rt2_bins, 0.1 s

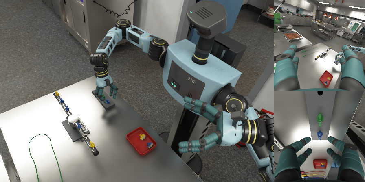R 359 -279 919, 0 31 -95, -100 0 0, 42, tips 18 -29 131, 19 29 131, -19 28 131, -19 -29 131. L 414 231 1291, 60 -78 -19, -74 -63 24, 112, tips 19 66 131, 19 -66 131, -19 -66 131, -19 66 131. Base. Camera 745 395 1738, -47 -53 -70, -79 61 6

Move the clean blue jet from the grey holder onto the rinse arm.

0 128 128 123 128 128 128 182 128 128 128 128 128 128 128 128 128 128 128 128 128 128 128 128 128 128 0 128 128 128 128 128 128 128 128 128 128 128 128 128 128 128
